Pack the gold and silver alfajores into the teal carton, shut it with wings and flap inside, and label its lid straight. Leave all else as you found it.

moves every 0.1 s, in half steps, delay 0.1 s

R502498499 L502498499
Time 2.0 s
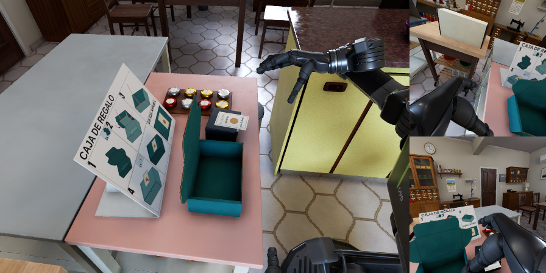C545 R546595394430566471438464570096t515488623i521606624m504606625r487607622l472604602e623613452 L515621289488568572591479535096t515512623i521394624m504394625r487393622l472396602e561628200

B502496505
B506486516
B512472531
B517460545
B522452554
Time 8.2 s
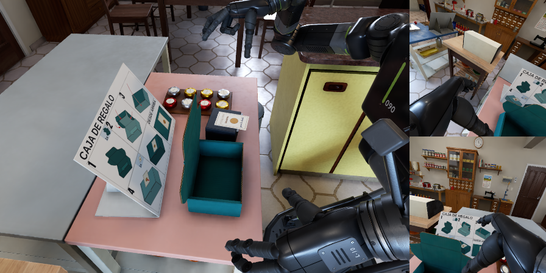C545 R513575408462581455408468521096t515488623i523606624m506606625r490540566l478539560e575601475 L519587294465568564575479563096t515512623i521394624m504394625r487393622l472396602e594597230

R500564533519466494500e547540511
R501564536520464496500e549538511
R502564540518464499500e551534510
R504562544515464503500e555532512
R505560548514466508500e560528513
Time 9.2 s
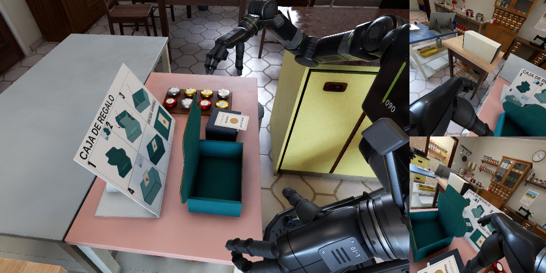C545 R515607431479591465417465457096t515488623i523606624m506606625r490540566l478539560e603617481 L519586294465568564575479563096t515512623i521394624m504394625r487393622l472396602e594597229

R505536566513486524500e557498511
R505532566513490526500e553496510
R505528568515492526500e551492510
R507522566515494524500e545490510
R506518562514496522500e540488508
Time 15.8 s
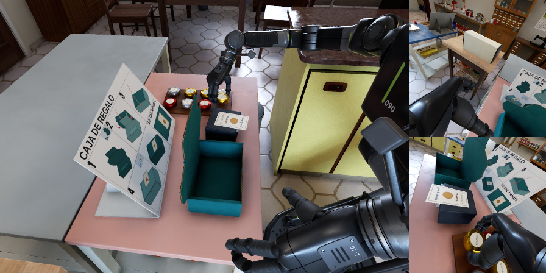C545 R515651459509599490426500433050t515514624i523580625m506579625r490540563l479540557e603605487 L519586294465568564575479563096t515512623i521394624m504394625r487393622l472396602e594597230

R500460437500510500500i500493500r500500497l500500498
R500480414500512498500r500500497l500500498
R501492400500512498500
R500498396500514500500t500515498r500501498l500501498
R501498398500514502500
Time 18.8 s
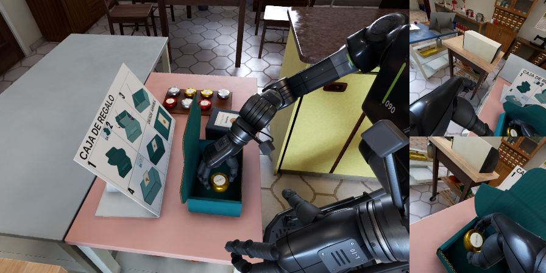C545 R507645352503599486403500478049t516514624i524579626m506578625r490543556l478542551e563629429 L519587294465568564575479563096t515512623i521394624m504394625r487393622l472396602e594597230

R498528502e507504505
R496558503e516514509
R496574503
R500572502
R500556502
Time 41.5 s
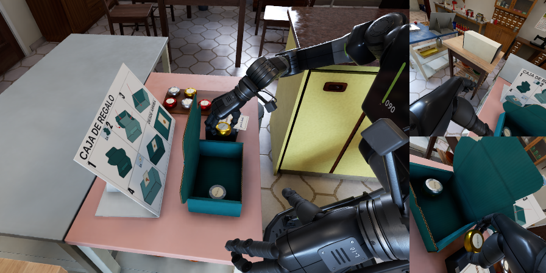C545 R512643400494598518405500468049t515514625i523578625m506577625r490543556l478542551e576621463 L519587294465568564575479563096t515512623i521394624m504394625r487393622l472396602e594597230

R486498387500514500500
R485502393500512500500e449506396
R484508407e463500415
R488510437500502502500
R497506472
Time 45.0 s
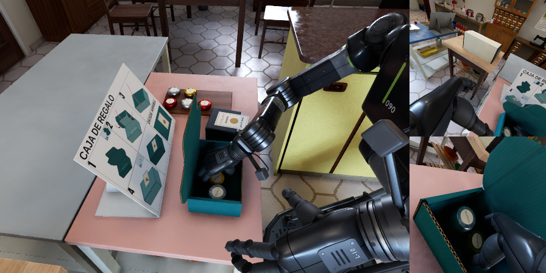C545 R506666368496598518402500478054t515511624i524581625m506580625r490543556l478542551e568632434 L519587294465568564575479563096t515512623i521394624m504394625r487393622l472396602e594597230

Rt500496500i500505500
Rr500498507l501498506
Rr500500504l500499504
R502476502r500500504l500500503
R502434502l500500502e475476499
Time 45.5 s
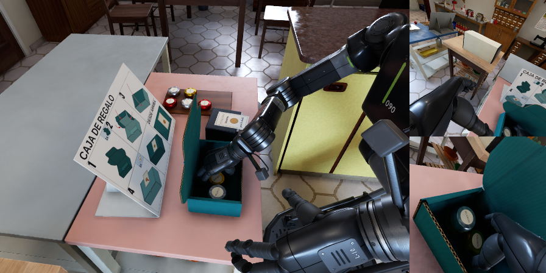C545 R506665368496598519402500478064t515507624i524586625m506586625r490541563l478540557e568632434 L519587294465568564575479563096t515512623i521394624m504394625r487393622l472396602e594597230

R501404504r500500502e465466499
R502400510t500501500e467464500
R506422531500498500500r500499501l501500501
R510448561500492500500r500499501
R513478589502488498500
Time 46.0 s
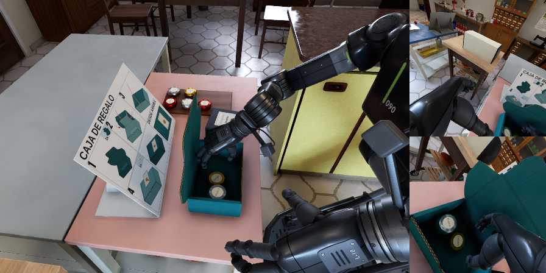C545 R507644372495598518403499477064t515507624i524586625m506586625r490541565l479540559e562625436 L519587293465568565575479563096t515512623i521394624m504394625r487393622l472396602e594597230

R516492605500488498500r500500501l500499501
R518498613500488500500
R518500613500486500500
R517498611500486500500
R518498613500486500500
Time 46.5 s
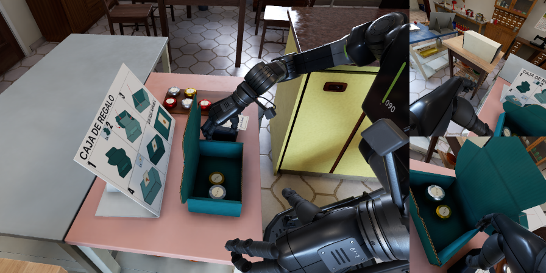C545 R511643400493598518406500465064t515507624i524586625m506586625r490540566l479539560e574622460 L519587294465568565575479563096t515512623i521394624m504394625r487393622l472396602e594597229

R515498611500486500500e578444595
R514500613500484500500
R506500613500484500500
R496500605500486500500
R481498589500486498500
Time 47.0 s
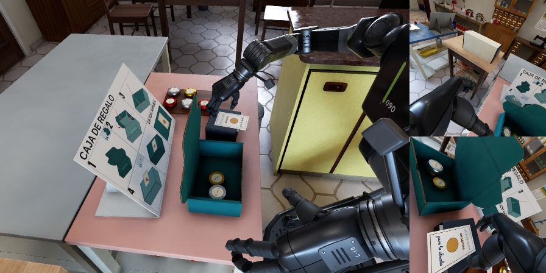C545 R514643429490598517412500452064t515507624i524586625m506586625r490540566l479539560e595607484 L519586294465568565575479563096t515512623i521394624m504394625r487393622l472396602e594597229

R464498578500484498500
R449498563500484500500
R436500549500486500500
R420500538500486500500
R403500533500484500500
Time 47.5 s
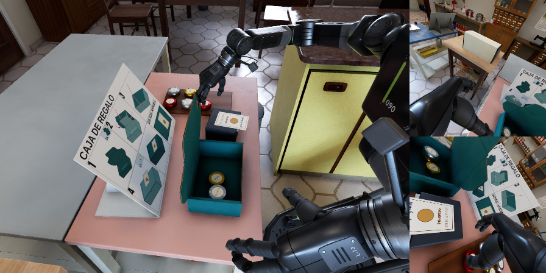C545 R502643446489598515419500441064t515507624i524586625m506586625r490540566l479539560e597601487 L519586294465568564575479563096t515512623i521394624m504394625r487393622l472396602e594597229

R401502536500484502500
R416510541502488502500
R437518553502492502500
R462528565
R480526557
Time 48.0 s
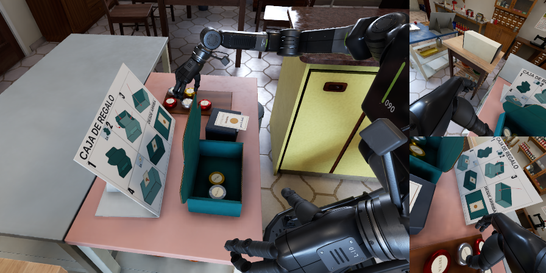C545 R480646458488598514426500433064t515507624i524586625m506586625r490540566l479539560e579606476 L519587294465568564575479563096t515512623i521394624m504394625r487393622l472396602e594597230

R494512530
R500500508
hold
hold
hold
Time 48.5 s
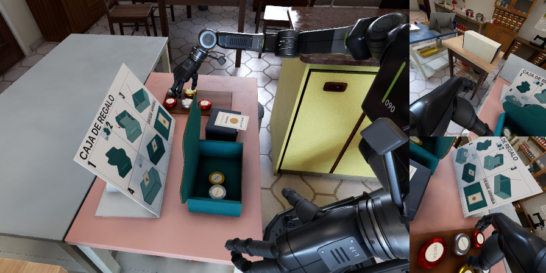C545 R478649464487598514426500433064t515507624i524586625m506586625r490540566l479539560e577606474 L519586294465568564575479563096t515512623i521394624m504394625r487393622l472396602e594597229

R502528500t500497500i500503500m500503500
R502556500
R502560500i500502500m500502500
R500546500
R500534500
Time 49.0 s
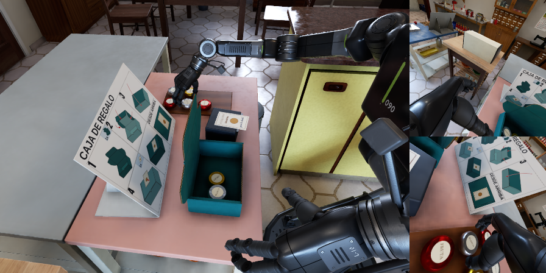C545 R478659464487598514426500433069t515505624i524589625m506589625r490540566l479539560e577609473 L519587294465568564575479563096t515512623i521394624m504394625r487393622l472396602e594597229

R502522498
R502510500
hold
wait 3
Rt500503500i500498500m500497500
Rt500505500i500495500m500495500
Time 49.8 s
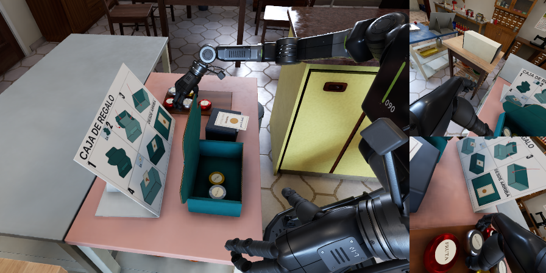C545 R478663464487598514426500433069t515505624i524589625m506589625r490540566l479539560e577611471 L519587294465568564575479563096t515512623i521394624m504394625r487393622l472396602e594597229

Rt500505500m500495500
Rt500505500i500495500m500495500
Rt500505500i500495500m500495500
Ri500495500m500495500
Rt500504500i500495500m500495500
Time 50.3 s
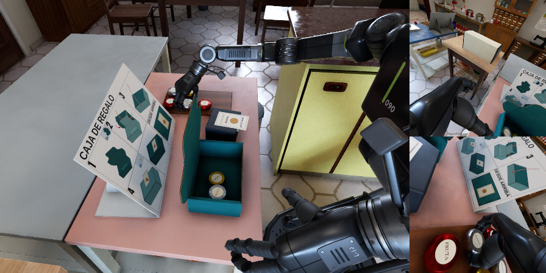C545 R478663464487598514426500433055t515512624i524582625m506581625r490540566l479539560e577611471 L519587294465568564575479563096t515512623i521394624m504394625r487393622l472396602e594597229

Rt500499500i500501500m500498500
Rt500505500i500498500r500500499l500501499
Rt501512499i499496499m500496499r500500497l501500498
R502490500t501516498i499493499m500494498l501500497
R502458500r500500497l501501497
R502422498t501515498i499491499m500492498r500500497l501500497
R509410492r500500497l501500498
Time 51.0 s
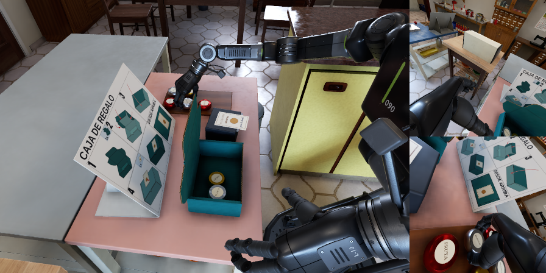C545 R478660464487598514426500433050t515514624i524580625m506579625r490540563l479539557e577610472 L519587294465568564575479563096t515512623i521394624m504394625r487393622l472396602e594597229

R519420482500502500500r500500497l500500498
R536444466500506500500r500500497l500500498e531480533
R552464453500510500500
R567484438498512498500t500515498r500501497l500501498
R578492428498514500500
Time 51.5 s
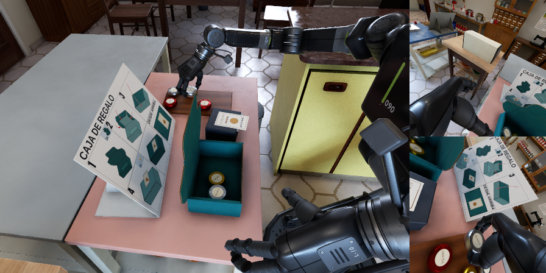C545 R485643458487598515423500436049t515514624i523578625m506578625r490540559l479539553e583604480 L519587294465568564575479563096t515512623i521394624m504394625r487393622l472396602e594597230

R578498422500514500500
R576498420500514498500
R568498420498514498500r499501499l500501499
R559498417498516498500
R546500412500516500500
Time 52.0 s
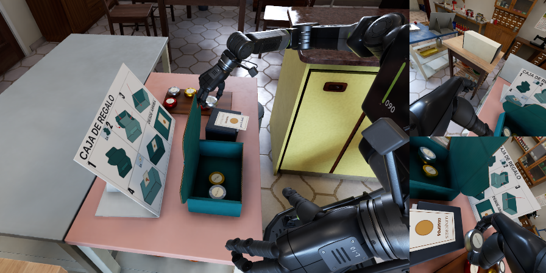C545 R504642438489598516416500446049t515514624i523578625m506578625r490541557l479541552e594604485 L519586294465568564575479563096t515512623i521394624m504394625r487393622l472396602e594597230

R535500408500516500500
R524498404500516498500
R513496402500516498500
R502496396500516500500
R495498393500516500500
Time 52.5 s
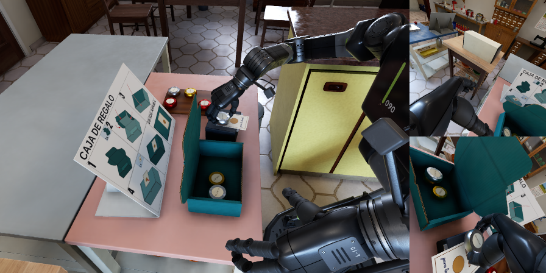C545 R513643413492598517409500459049t515514624i523578625m506578625r490542556l478541551e585614475 L519586294465568564575479563096t515512623i521394624m504394625r487393622l472396602e594597230

R490498394500516500500
R487498392500516500500
R485498391500516500500
R485500391500514500500
R485506401500510500500e457504404
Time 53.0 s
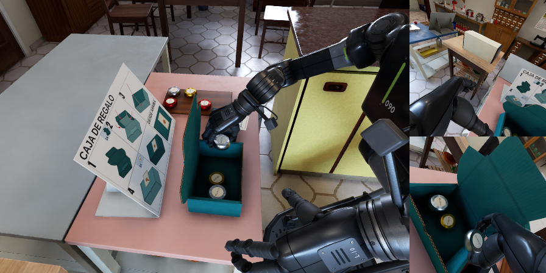C545 R510643385495598518404500473049t515514624i523578625m507578625r490542556l478541551e567624449 L519587294465568564575479563096t515512623i521394624m504394625r487393622l472396602e594597230

R487512421500506500500
R492508457
hold
hold
Ri500493500m499493499r500501500
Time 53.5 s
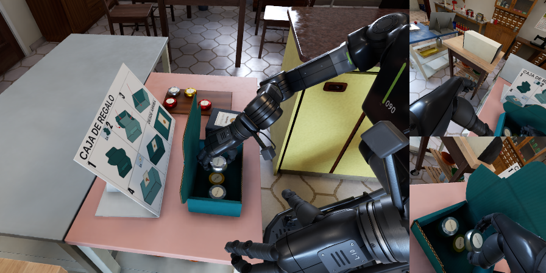C545 R507645368496598519402501478049t515514624i523578625m507578625r490542556l478541551e560625433 L519587294465568564575479563096t515512623i521394624m504394625r487393622l472396602e594597230

R502498502
R500514500
R496542501
R497560505
R499560504
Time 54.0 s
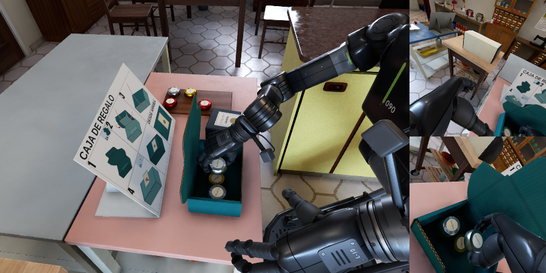C545 R506649368496598519402500478049t515514624i524578626m506578625r490543556l478541551e562626433 L519587294465568565575479563096t515512623i521394624m504394625r487393622l472396602e594597230

R500548502
R502530502
R502516502
hold
hold
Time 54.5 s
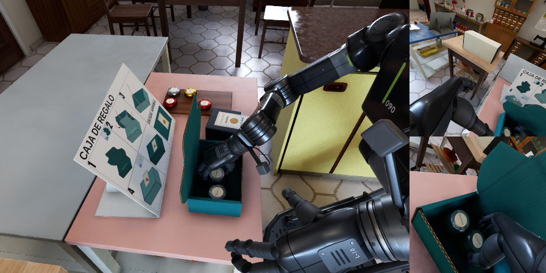C545 R506660368496598519402500478049t515514624i524578626m506578625r490543556l478541551e566630434 L519587294465568565575479563096t515512623i521394624m504394625r487393622l472396602e594597230

hold
Rt500507499i500496499m500497499
Rt499500500i500499500m500499500
Rt500499500i500501500m500501500
Rt500499500i500502500m500502500
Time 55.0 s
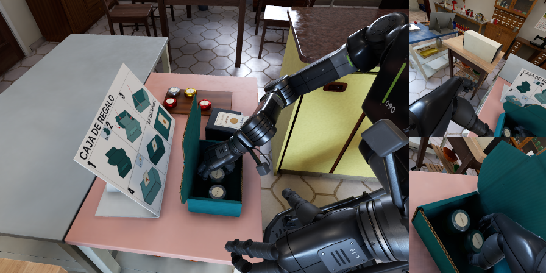C545 R506660368496598519402500478051t514512624i524579626m506578625r490543556l478541551e566630434 L519587294465568564575479563096t515512623i521394624m504394625r487393622l472396602e594597230

Rt500499500i500503500m500503500
Rt500498500i500503500m500503500
Rt501495500i500506500m500506500r500499502l500500502
Rt501496500r500498506l500499503
Ri500503500l501498506
Rr500499503
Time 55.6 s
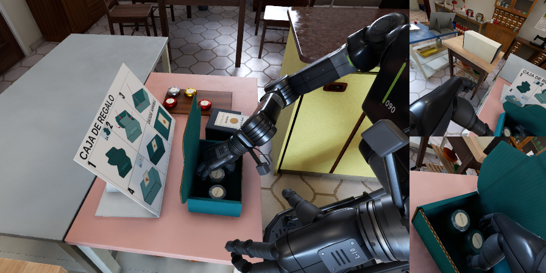C545 R506660368496598519402500478063t515508624i524586626m506585625r490541560l478541554e566630434 L519587294465568564575479563096t515512623i521394624m504394625r487393622l472396602e594597230

R500476502r500500502l500500503
R500436502r500500502l500500502e477476498
R502414512r500500502l500500502e473468505
R506420529502498502500r500500502
R511446557502494502500r500500502
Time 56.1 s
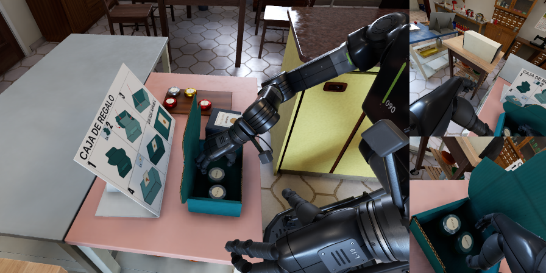C545 R506648369496598518402500478064t515507624i524587626m506586625r490540564l478540559e562626434 L519587294465568565575479563096t515512623i521394624m504394625r487393622l472396602e594597230

R516474584502492502500r500500502
R518492602502490500500
R519498608504490499500
R519500610504490501500
R519500608502488502500e565468604
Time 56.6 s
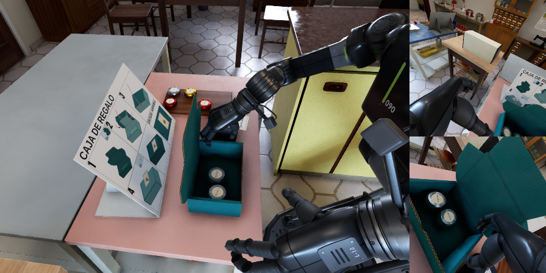C545 R510643393493598521405500470064t515507624i524587626m506586625r490540566l478540559e569623453 L519586294465568565575479563096t515512623i521394624m504394625r487393622l472396602e594597230

R515498609502488502500e568458599
R508498606504490501500e568452589
R500500604504490501500
R491500602502488502500
R482500597502488502500
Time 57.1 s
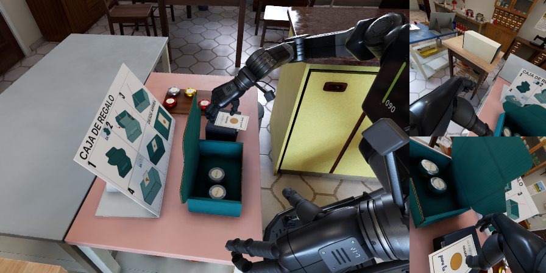C545 R512643421489597523408499460064t515507624i524587626m506586625r490540566l478540559e587612478 L519586294465568565575479563096t515512623i521394624m504394625r487393622l472396602e594597229

R472498597504488501500
R459498595504488501500
R450500591502488502500
R442498589502488502500
R438498588505486503500
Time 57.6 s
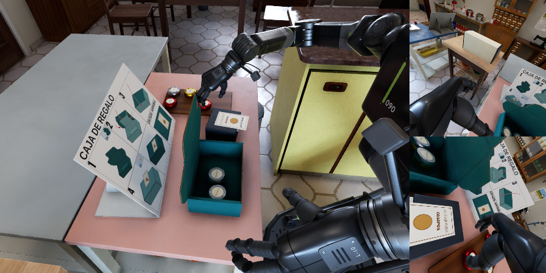C545 R503643446486596524413499450064t515507624i524587626m506586625r490540566l478540559e596601487 L519586294465568564575479563096t515512623i521394624m504394625r487393622l472396602e594597229

R436500588505486503500
R436502590505486503500
R440504589504488501500
R449510583504490501500
R461518581502494502500
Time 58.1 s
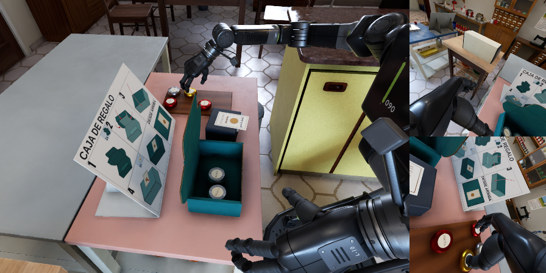C545 R486644469482595525420500441064t515507624i524587626m506586625r490540566l478540559e590601484 L519586294465568564575479563096t515512623i521394624m504394625r487393622l472396602e594597230

R474528578
R487524560
R496512529
hold
hold
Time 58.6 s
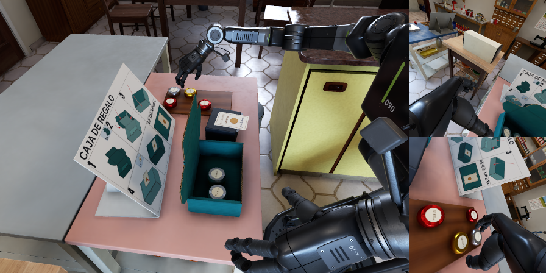C545 R481649484481595525421500439064t515507624i524587626m506586625r490540566l478540559e584603481 L519586294465568564575479563096t515512623i521394624m504394625r487393622l472396602e594597230

hold
hold
hold
R500526500t500498500i500502500m500503500
R500554500
R502560500
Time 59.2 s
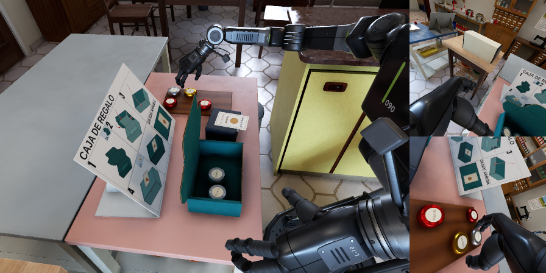C545 R481651484480595526421500439065t515507624i524587626m506587625r490540566l478540559e584604480 L519586294465568564575479563096t515512623i521394624m504394625r487393622l472396602e594597230

R502546500
R502532498
R502524498
R500510500
R500502500
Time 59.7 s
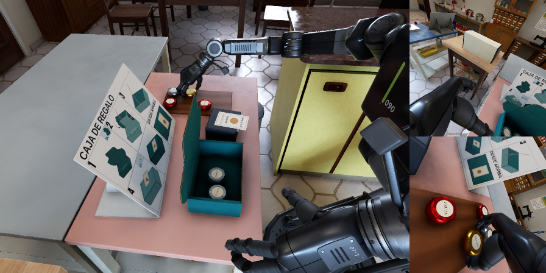C545 R481663484481595526421500439068t515505624i524588626m506589625r490540566l478540559e584608478 L519586294465568564575479563096t515512623i521394624m504394625r487393622l472396602e594597230

hold
hold
Ri499500500
hold
R502498498i499501500
hold
hold
Ri501500500
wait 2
Rt500506500i500496500m500495500
hold
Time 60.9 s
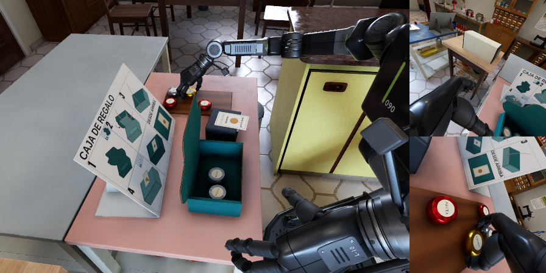C545 R481663484480595526421500439069t515505624i524589626m506589625r490540566l478540559e583609477 L519586294465568564575479563096t515512623i521394624m504394625r487393622l472396602e594597230

Ri500496500m500495500
Rt500505500i500496500m500495500
Ri500496500m500495500
Rt500504500i500496500m500495500
Rt500499500i500495500m501500500
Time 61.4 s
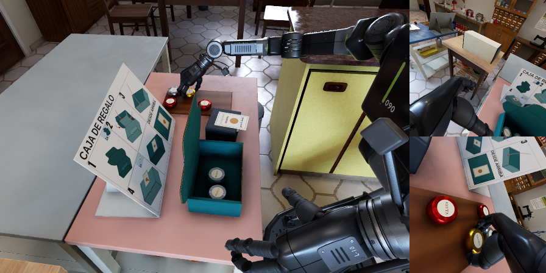C545 R481663484480595526421500439054t515512624i524583626m506581625r490540566l478540559e583609477 L519586294465568564575479563096t515512623i521394624m504394625r487393622l472396602e594597230

hold
Ri500500499m500499500
Rt500507500i500499500m500496500r500500499
Rt501513499i500496500m500494499r500500497l501500498
Rt501516498i499494500m500493498
R500478500i499493499m500493498r500500497l501500497
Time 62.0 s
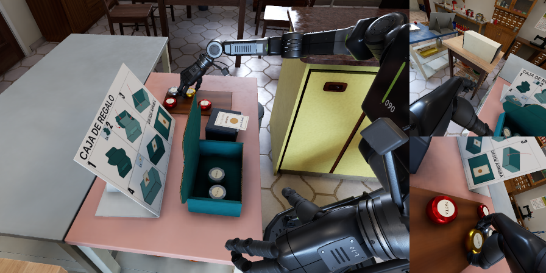C545 R481663484480595526421500439052t515513624i524581625m506580626r490540565l479540559e584609477 L519586294465568564575479563096t515512623i521394624m504394625r487393622l472396602e594597230

R500442500t501515498i499492499m500491498r500500497
R502412498l500500498
R505404495t500514498r500500497l500500498
R511416484500502500500l500500498e512464522
R519434470500504500500
